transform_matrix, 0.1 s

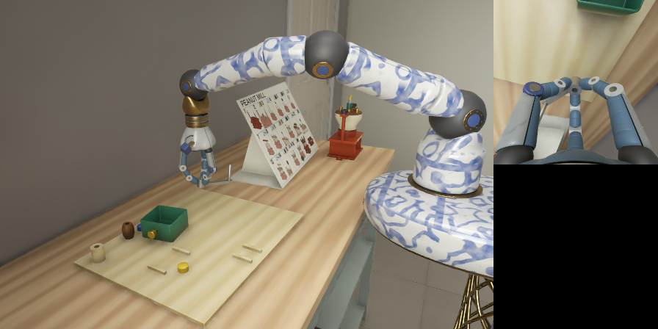R 634 202 94, 1 0 -100, 98 -21 1, 15, tips 0 -16 146, 11 8 145, -15 7 146. Base. Camera 76 927 475, 46 -81 -35, -87 -49 -2
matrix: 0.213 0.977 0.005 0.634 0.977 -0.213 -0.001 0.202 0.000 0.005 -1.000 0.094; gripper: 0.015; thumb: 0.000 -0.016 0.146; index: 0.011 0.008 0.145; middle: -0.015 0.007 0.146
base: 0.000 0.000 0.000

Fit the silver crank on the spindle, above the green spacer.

matrix: 0.204 0.979 0.000 0.612 0.979 -0.204 -0.008 0.171 -0.008 0.001 -1.000 0.116; gripper: 0.000; thumb: 0.000 0.002 0.136; index: -0.008 -0.009 0.130; middle: 0.012 -0.003 0.128
